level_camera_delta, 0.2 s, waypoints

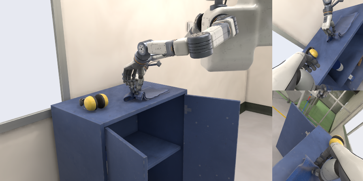R -7 480 1585, -6 99 -11, -59 -13 -80, 4, tips 14 34 125, 17 53 126, 4 52 126, -13 48 122, -27 49 110. L -14 351 1281, -10 99 2, 45 6 -89, 48, tips 14 -15 124, 21 -79 125, 4 -78 125, -13 -79 122, -27 -81 110. Camera 1435, -1 28 96, 100 3 0

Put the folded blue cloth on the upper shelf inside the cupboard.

R500459500496496501496t504525490i502483493m501492496r500500500l500500500 L500500500500500500501t500500500m500499500l500500500
